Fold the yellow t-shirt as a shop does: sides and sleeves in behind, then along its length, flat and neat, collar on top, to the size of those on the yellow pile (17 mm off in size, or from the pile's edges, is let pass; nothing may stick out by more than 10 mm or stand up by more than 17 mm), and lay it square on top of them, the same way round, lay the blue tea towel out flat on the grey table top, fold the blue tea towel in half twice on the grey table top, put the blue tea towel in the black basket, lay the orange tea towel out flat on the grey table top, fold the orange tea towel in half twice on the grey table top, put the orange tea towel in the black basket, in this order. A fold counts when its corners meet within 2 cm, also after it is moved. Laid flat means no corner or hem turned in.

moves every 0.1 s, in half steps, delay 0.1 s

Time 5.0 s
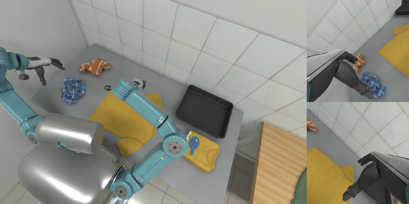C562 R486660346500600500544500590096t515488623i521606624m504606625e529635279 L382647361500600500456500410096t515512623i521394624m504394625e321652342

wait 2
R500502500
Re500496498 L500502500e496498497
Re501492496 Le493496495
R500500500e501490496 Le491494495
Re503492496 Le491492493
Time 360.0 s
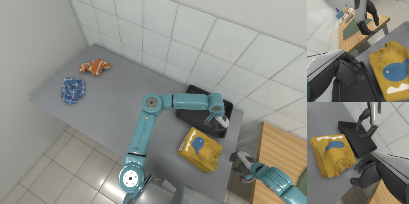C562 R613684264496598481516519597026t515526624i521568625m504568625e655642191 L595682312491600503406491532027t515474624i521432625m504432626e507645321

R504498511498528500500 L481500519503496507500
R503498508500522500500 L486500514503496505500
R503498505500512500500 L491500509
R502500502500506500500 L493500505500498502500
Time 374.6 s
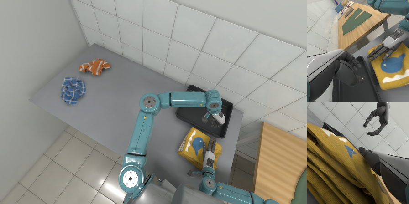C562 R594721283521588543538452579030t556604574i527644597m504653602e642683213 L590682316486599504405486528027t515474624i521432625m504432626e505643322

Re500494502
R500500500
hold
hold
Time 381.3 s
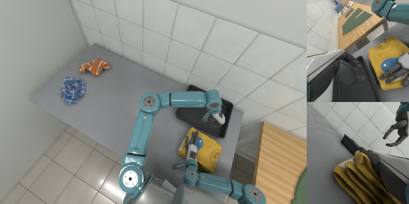C562 R573728293517588544531453583030t556603574i526643597m504653602e626688227 L590682316486599504405486528027t515474624i521432625m504432626e505643322

R500512500i501500500
R502512500500500500500t499500500
R502514500i501500500
R500516500t499500501
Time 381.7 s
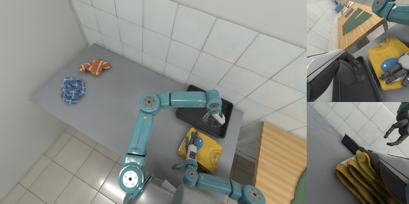C562 R573729293517588544531453583029t555604574i527644596m504654602e626689227 L590682316486599504405486528027t515474624i521432625m504432626e505643322

R500518498
R500518498
hold
R502500502500500500500t500499501
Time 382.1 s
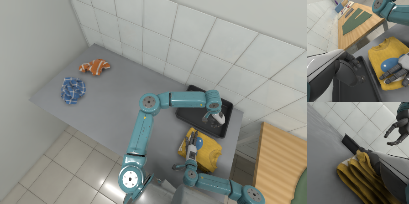C562 R572730293516588544531453583030t556604574i527644596m504654601e626689226 L590682316486599504405486528027t515474624i521432625m504432626e505643322

Rt501499501i501498502m501498501
Rt500500501
hold
Rt499501500m500499501
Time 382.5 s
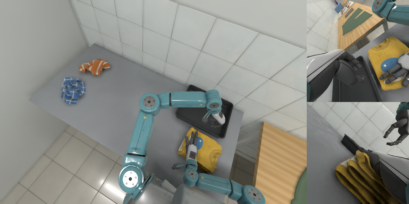C562 R572729293516588545531453582030t556603575i527643597m505653602e626689226 L590682316486599504405486528027t515474624i521432625m504432626e505643322

R500506500
Rt499501499
Rt496502499i500499501m500500501
R500502500
R500496500t498500500
R500482500t502499500i500500501
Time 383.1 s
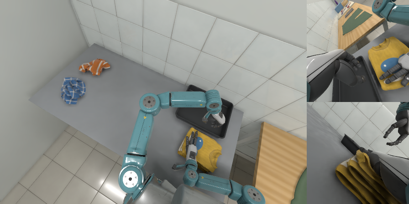C562 R572729293516588545531453582028t553605574i527643597m504653602e626689226 L590682316486599504405486528027t515474624i521432625m504432626e505643322

R502464498t504498500
R505450497498500498500e509470509
R505442497496500499500t501500500i500500499m500500499e511464510
R509444491494500501500e516468502
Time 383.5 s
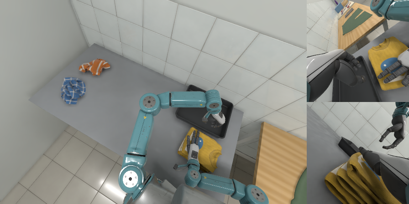C562 R573721293516588544531453583029t556604574i527643598m505653603e627686227 L590682316486599504405486528027t515474624i521432625m504432626e505643322

R519452483489500504500i500500499e523474493
R530460472485502504500e531476484
R538466463485502506500e536478477
R543468456485502506500e543478468
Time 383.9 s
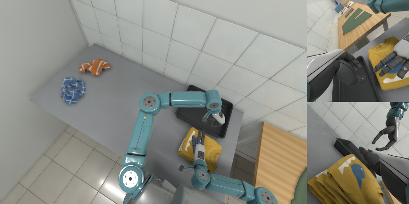C562 R578711288514592536532461586029t556604574i527643597m504653602e632680226 L590682316486599504405486528027t515474624i521432625m504432626e505643322

R549472453485502506500e544478460
R551472453485502506500e545478452
R553472455485502506500e544476450
R552472463483502506500
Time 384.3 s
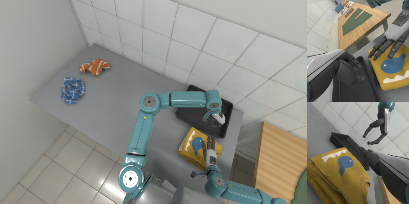C562 R586706279510596527535471589029t556604574i527643597m505653602e641675218 L590682316486599504405486528027t515474624i521432625m504432626e505643322

R551470471481502505500
R548466477479502507500
R545466480478500509500
R547466485478500509500
